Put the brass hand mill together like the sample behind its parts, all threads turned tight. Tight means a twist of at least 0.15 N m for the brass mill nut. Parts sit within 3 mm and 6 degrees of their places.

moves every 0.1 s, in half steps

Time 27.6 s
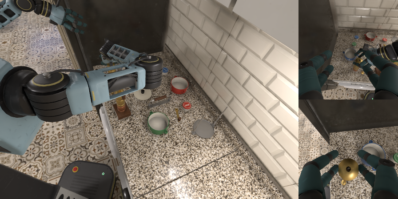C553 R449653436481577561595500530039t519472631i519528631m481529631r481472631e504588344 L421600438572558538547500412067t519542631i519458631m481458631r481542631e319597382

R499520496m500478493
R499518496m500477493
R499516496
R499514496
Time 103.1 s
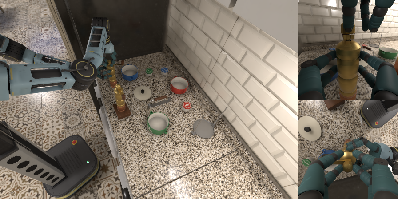C553 R448651429501600500400501504017t519483631i519517631m481516631r481482632e443604353 L447670434600500502502500400040t519527630i519471631m481471631r481528631e323637426

R479502507501634502500
R482502509501630502500 L499508496500500500500
R487502511501612502500r500523490
R491502510498586501500
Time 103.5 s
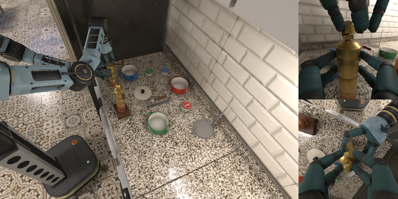C553 R445651431501600501431500573017t519483631i519517631m481516631r481482632e439608355 L447670434600500502502500400040t519528630i519471631m481471631r481528631e324637426

R494498506498552501500m500479491r500524490
R496496501
hold
Rr500524489
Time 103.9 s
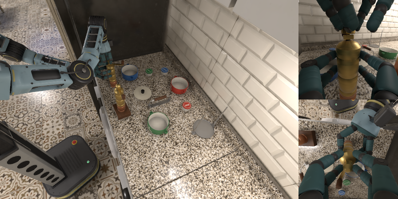C553 R444651431500600499450501586017t519483631i519517631m481516631r481482632e437608356 L447670434600499502502500400040t519528630i519471631m481471631r481528631e323637425

hold
Rr500525489
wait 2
Rt500488500i500512500m500491494r500513492
Rt500480500i500521500m500502496r500503495
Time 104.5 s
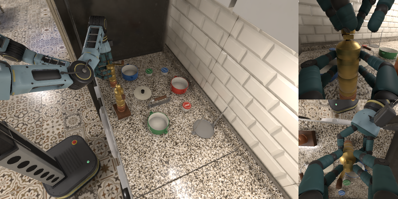C553 R444651431500600499450501586027t519478631i519521631m481517631r481482631e438608356 L447670434600499502502500400040t519528630i519471631m481471631r481528631e323637425

Ri500519500m500506497r500499496
Rm500509498r500496497
Rm500512500r500493499
R500500500m500514502r500491500
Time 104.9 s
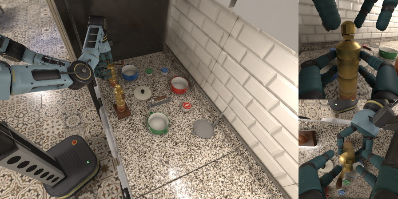C553 R444651431500600500450500586057t519464631i519536631m481527629r481477628e438608356 L447670434600499502502500400040t519528630i519471631m481471631r481528631e324637425

Rt500499500m500512503r500487503
Rr500488503
hold
Rr500495501
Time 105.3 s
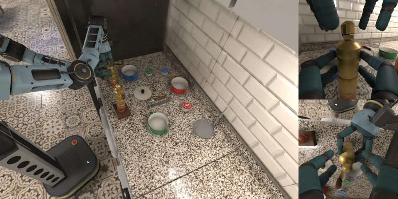C553 R444651432500600500449501586058t519463631i519537631m481536631r481465631e437608357 L447670434600499502502500400040t519528630i519471631m481471631r481528631e324637425

hold
hold
Lt500476492i500540480m500541480r500462482
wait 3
R499502498t500505500i500495500m500495500r500505500
hold
Rt500505500i500495500m500495500r500505500
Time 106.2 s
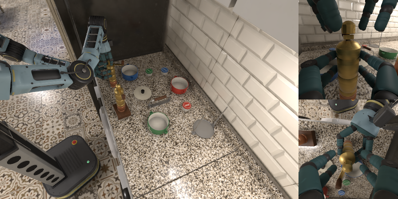C553 R444651432500600500450501586050t519467631i519533631m481533631r481467631e437608356 L447670434600499502502500400040t519528630i519471631m481471631r481528631e324637425

Rt500505500i500495500m500495500r500505500
Rt500506499i500490499m500490498r500509499
Rt500502500i500497500m500497500r500503500
Rt500507498i500489498m500489497r500511498
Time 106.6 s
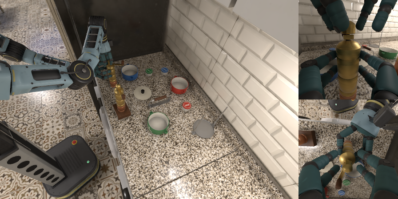C553 R444651432500600500450501586039t519472631i519527631m481527631r481473630e437608356 L447670434600499502502500400040t519528630i519471631m481471631r481528631e324637425

Rt500499501i500502501m500503501r500498501
hold
Rt500497501i500505501
R501502497m500503500
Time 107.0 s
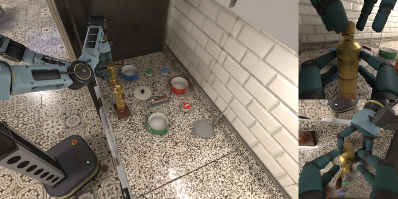C553 R444651432500600500450501586041t519471631i519528631m481529631r481472631e437608356 L447670434600499502502500400040t519528630i519471631m481471631r481528631e324637425

hold
R504500499500488500500
R506498498503464501500
R512496498503430501500
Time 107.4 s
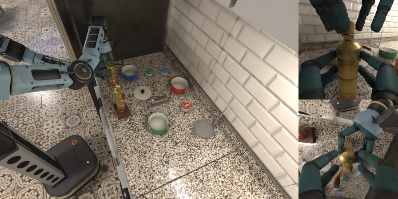C553 R445651432500600500439500579041t519471631i519529631m481529631r481471631e438608356 L447670434600499502502500400040t519528630i519471631m481471631r481528631e324637425

R516498498500396500500
R518498502500372500500
R516500509500360500500
R509500512500356500500e503476514
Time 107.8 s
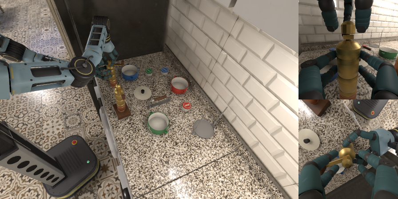C553 R448651432499600500401499515041t519471631i519529631m481529631r481471631e441603356 L447670434600499502502500400040t519528630i519471631m481471631r481528631e323637425

R501500515500356500500e498478518
R494500513500356500500e497482516
R489500510502358499500
R485500505502358499500
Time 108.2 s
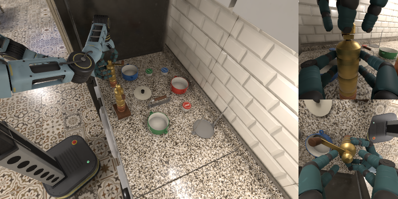C553 R447651435499600500426499433041t519471631i519529631m481529631r481471631e441600359 L447670434600499502502500400040t519528630i519471631m481471631r481528631e323637425

R480500499502358499500
R480500492500356500500
R484500485500356500500
R493500479500356500500
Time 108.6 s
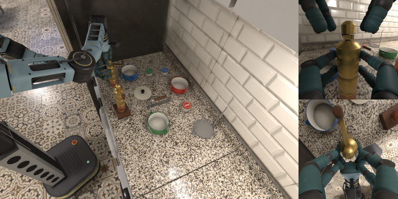C553 R444651434500600500504500400041t519471631i519529631m481529631r481471631e443598358 L447670434600499502502500400040t519528630i519471631m481471631r481528631e323637425

R500500477500358500500
R507500478500358500500
R514500480500358500500e514494484
R517500483500356500500
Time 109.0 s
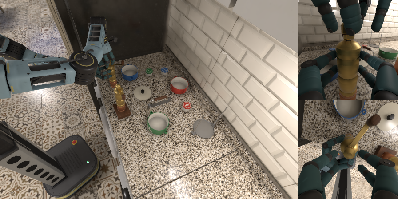C553 R445651430500600500579500439041t519471631i519529631m481529631r481471631e446596354 L447670434600499502502500400040t519528630i519471631m481471631r481528631e323637425

R519502487500356500500
R521500493500356500500t500503499i500496499m500497499r500504499
R521500499500358500500t500511498i500484496m500485497r500516496
R520500503500356500500t500503499i500496499m500496499r500505499
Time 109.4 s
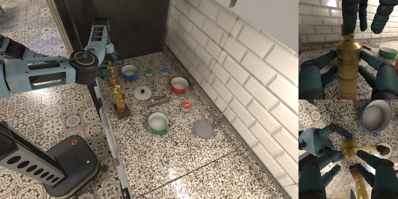C553 R449651429500600500597500522029t519477630i519522630m481523630r481478630e448594353 L447670434600499502502500400040t519528630i519471631m481471631r481528631e323637425

R520500508500356500500t500511497i500484495m500484496r500517495
R516500509500370500500t500497502i500504502m500503502r500495502
R510500511500394500500t500497502m500504502
R505500507500428500500i500507503
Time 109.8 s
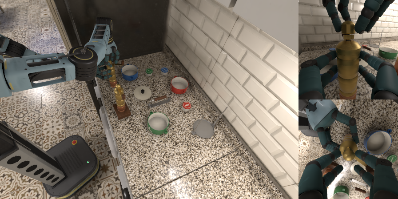C553 R452652431500600500556500583030t519477631i519523631m481522631r481478631e448591354 L447670434600499502502500400040t519528630i519471631m481471631r481528631e323637425

R503498503499462498500t500498500i500504501
Ri500501500r500498500
R500500500500496500500
hold
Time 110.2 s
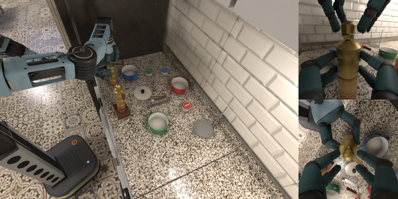C553 R452652431500600500546500589033t519476631i519525631m481524631r481475631e447591355 L447670434600499502502500400040t519528630i519471631m481471631r481528631e323637425

hold
hold
R499498498500502500500t500502500i500496499m500496499r500504499
R501498497t500508498i500487497m500488497r500512497
R501498497500498500500t500503499i500494499m500495499r500505499
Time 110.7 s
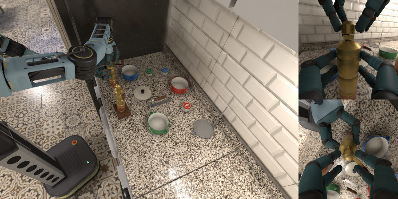C553 R452652431500600500547500588024t519480630i519519630m481519630r481481630e447591355 L447670434600499502502500400040t519528630i519471631m481471631r481528631e323637425

R501498497500492500500t500509497i500486496m500487496r500513496
Rt500515495i500476490m500478491r500522491
Rt500523489i500464479m500467481r500533481
Rr500526484
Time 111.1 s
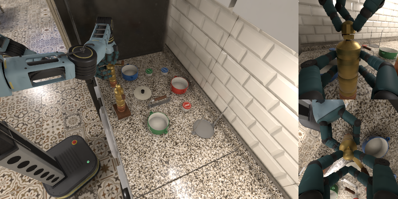C553 R452652432500600500544500590018t519484629i519517630m481505625r481495625e447591355 L447670433600499502502500400040t519528630i519471631m481471631r481528631e323637425

R499498498502502499500t500522490i500464479m500479487r500521487
R498498494500524500500t500520492i500466482m500481489r500519489
R495498491500552500500t500519492i500468483m500482490r500518490
R489498487500590500500i500469484m500483491r500517491
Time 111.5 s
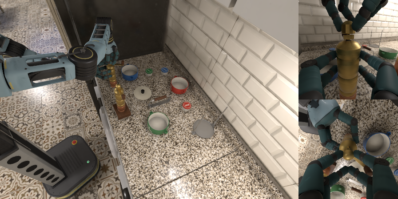C553 R452651431501600500560500580018t519484629i519518630m481505626r481495626e448591355 L447670434600499502502500400040t519528630i519471631m481471631r481528631e323637425

R484498485500618500500t500517493i500470485m500485492r500515492e502518489
R480498486501636502500t500516494i500472487m500486493r500513493
R477500489501642502500t500514495i500474488m500488494r500512494
R477500496500644500500t500513496i500475489m500490495r500510495
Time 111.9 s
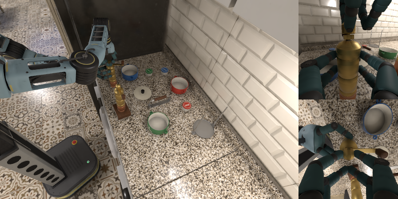C553 R449651429500600500599500511018t519484630i519518631m481505627r481494627e448594352 L447670433600499501501500400040t519528630i519472631m481471631r481528631e323637425

R477500500500644500500t500512496i500477490m500491495r500509496
R476500504500644500500t500511496i500478491m500493496r500507496 Lt499476493i501540481m501540480r501462483
R478500510501644502500t500510497i500480492m500494497r500506497 Li501540481m501540480r501462483
R481500513501644502500t500509497i500481493m500495498r500505498 Li501540481m501540480r501462483
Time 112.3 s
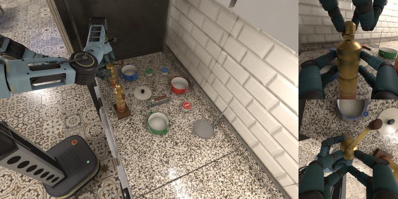C553 R445651430500600500571499430019t519483630i519518631m481506627r481494627e447596354 L447670433600499501501500400040t518528630i519472631m481471631r481528631e323637425

R483500517501644502500i500482493m500496498r500504498 Lt500475492i501539480m501540480r501461482
R488500519500644500500t500508497i500483493m500497498r500503498e475516524 Li501539480m501540480r501461482
R493500522500644500500i500484494r500503499 Li501539481m501540480r501461482
R497500522500644500500m500498499r500502499
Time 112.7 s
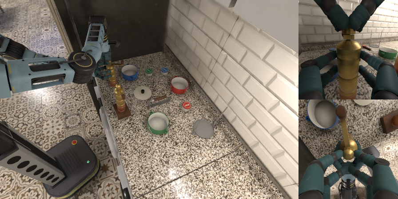C553 R444651434500600500491500400019t519483630i519518631m481506627r481493627e443598357 L447670433600499501501500400040t518528630i519472630m481472631r481528631e323637425

R502500523500644500500i500483494m500497499r500503499
R507500519500644500500t500509497i500482493m500496498r500505498
R512500517501644502500 L499508498
R516500514500644500500
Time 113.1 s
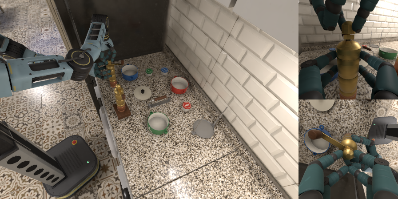C553 R446651437499600500417499444019t519483630i519518631m481506627r481494627e439599361 L447670434600499502502500400040t518528630i519472631m481472631r481528631e323637425

R518500508500644500500
R518500504500644500500
R519500500502646499500e491512503
R519500495502646499500e492516501
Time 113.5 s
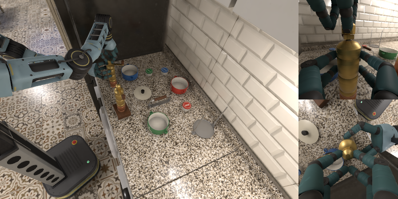C553 R449651438500600500404500528019t519482630i519517631m481506627r481494627e438599362 L447670434600499502502499400040t518528630i519472631m481472631r481528631e323637426

R518500491500640500500
R513500489500620500500
R509500490500592500500t500508498i500488496m500497499r500503499
R504500494502556499500t500503500i500496499m500499500r500501500
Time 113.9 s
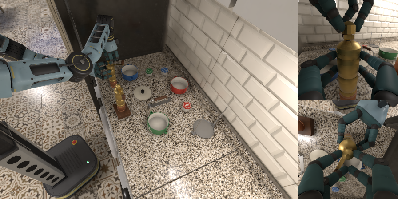C553 R452652436500600500444500583019t519482630i519517631m481506627r481493627e437602361 L447670434600499502502500400040t518528630i519472631m481472631r481528631e323637426

Rt500499500i500501500m500501500r500499500
Rt500497500i500503500m500503500r500497500
Rt500496500i500505500m500505500r500495500
hold
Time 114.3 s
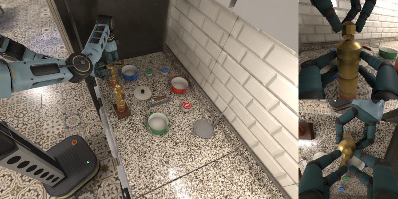C553 R452652436500600501449500586027t519478631i519521631m481510627r481490627e437603361 L447670434600499502502500400040t518528630i519472630m481472631r481528631e323637426

hold
Rt500500499m500507502r500493502
R499500498500496500500t500499500i500502500m500510503r500490503
R498500501500476500500m500510503r500490503
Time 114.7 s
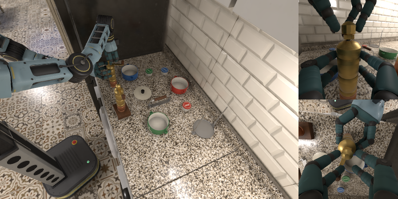C553 R452652436500600501448500585030t519477631i519523631m481517629r481483629e437603361 L447670434600499502502500400040t518528630i519472630m481472631r481528631e323637425

R495500504500448500500i500502500m500508502r500492502
R490500508500412500500t500499500m500505501r500495501
R484500510500384500500
R480498509500366500500
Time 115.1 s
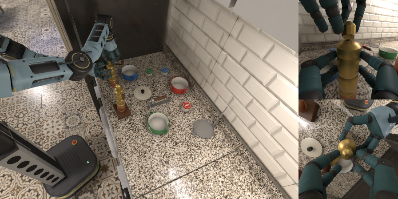C553 R450652438500600500411500546033t519476631i519524631m481523631r481477631e437601362 L447670434600499502502500400040t518528630i519472630m481472631r481528631e323637425

R479498506500360500500m500501500r500499500
R478500499500358500500
R479500495500358500500
R479500489500358500500e508500493
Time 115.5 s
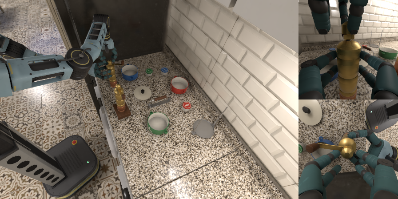C553 R446652438500600500408500461033t519476631i519525631m481524631r481476631e438599362 L447670434600499502502500400040t518528630i519472630m481472631r481528631e323637425

R480500486500358500500e510502488
R485500482500358500500e514502484
R488500479500358500500r500499500
R494498477500358500500
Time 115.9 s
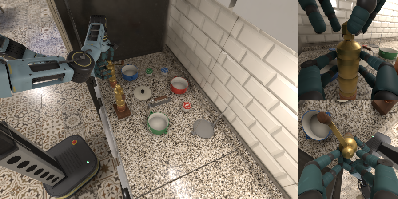C553 R443652435500600500470500405033t519476631i519525631m481524631r481476631e441599359 L447670434600499502502500400040t518528630i519472630m481472631r481528631e323637425

R497500475500358500500
R502500476500358500500
R507500478500358500500
R511498479500358500500
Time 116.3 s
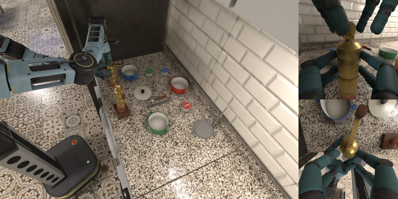C553 R444652431500600500554500416033t519476631i519525631m481524631r481475631e445597355 L447670434600499502502500400040t518528630i519472630m481472631r481528631e323637425

R515500482500358500500
R519498487500358500500
R520500491500358500500
R522500496500358500500
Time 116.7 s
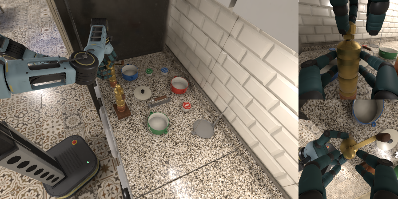C553 R447652429500600500599500487033t519476631i519525631m481524631r481475631e448595353 L447670434600499502502500400040t518528630i519472630m481472631r481528631e323637426

R522500501500358500500e501490504
R521500505500358500500e496492508
R520498508500360500500i500499500
R514498510499382498500t500504500i500494499m500494499r500506499
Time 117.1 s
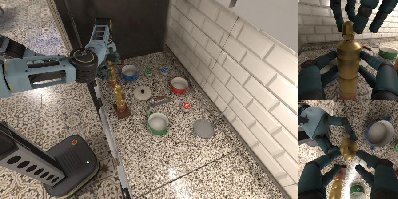C553 R451652430500600500575500567033t519476631i519524631m481524631r481475631e448593353 L447670434600499502502500400040t518528630i519472630m481472631r481528631e323637425

R510500509499408498500t499500500i500499500m500500501r500500501
R504500505500446500500t500504499i500493498m500493498r500507498
Rt500499501i500501501m500502501r500499501
hold
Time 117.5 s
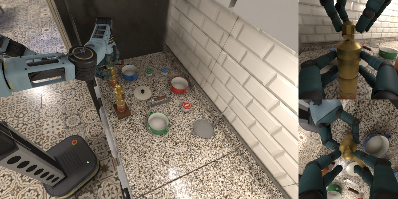C553 R452652431500600500550500587027t519478631i519521631m481521630r481479630e447591355 L447670434600499502502500400040t518528630i519472630m481472631r481528631e323637425

Ri500503501m500503501
hold
Rt500502500i500499500m500499500r500501500
hold
R502500499500502500500
R502500499500496500500
R502498499500492500500t500505500i500495500m500495500r500506500
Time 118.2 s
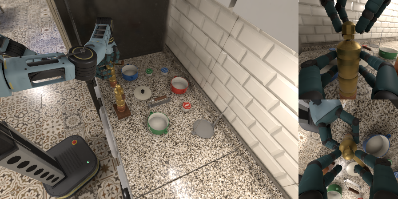C553 R452652431500600500550500587027t519479632i519521631m481522631r481478631e447591355 L447670434600499502502500400040t518528630i519472630m481472631r481528631e323637425

R500498500500490500500i500495500
Rt500502500i500498500m500498500r500503500
Rt500505498i500492498m500494498r500506498
R499500498502504499500t500510496i500485494m500488495r500512495
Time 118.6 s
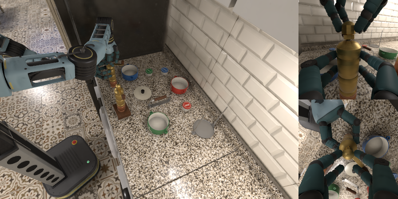C553 R452651431500600500546500589022t519482632i519519632m481518631r481483631e447591355 L447670434600499502502500400040t518528630i519472630m481472631r481528631e323637425

R498500494500524500500t500511495i500484493m500486494r500513494
R495500491500552500500t500511496i500484494m500489496r500511496
R490500489500590500500t500510497i500485495m500495499r500505499
R484498486500620500500m500498500r500502500
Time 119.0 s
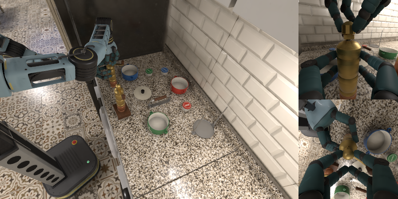C553 R451652430500600500568500573019t519483631i519518631m481507627r481494627e448592354 L447670434600499502502500400040t518528630i519472630m481472631r481528631e323637425

R481500488500636500500t500509497i500486495m500499500
R478500491500642500500t500508498i500487496m500501500r500500499
R476500498500644500500t500506499i500489497m500502501r500498501e492520501
R475500501500646500500t500505498i500491497m500503501r500497501
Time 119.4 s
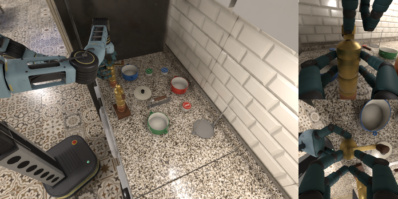C553 R448652429501600500600499497020t519483631i519519631m481508628r481493627e448594353 L447670434600499502502500400040t518528630i519472630m481472631r481528631e323637425

R477500506501644502500t500504499i500492498m500504502r500496502
R480500509500644500500t500503499i500493498m500505502r500495502
R484500514501644502500t500502499i500494498r500495501
R487500517500644500500m500503501
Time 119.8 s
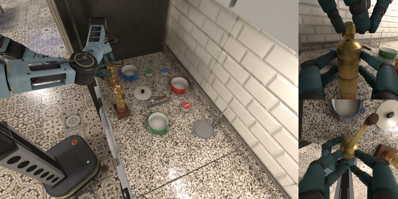C553 R445652431500600499561499421021t519483631i519519632m481512630r481488629e446597355 L447670434600499501501500400040t518528630i519472630m481472631r481528631e323637425

R490500520500644500500
R495500521500644500500t500505499i500490497m500498499r500503499
R501500521500646500500t500508497i500486495m500493497r500508497e475512524
R506500521500646500500t500510497i500484494m500491496r500509497
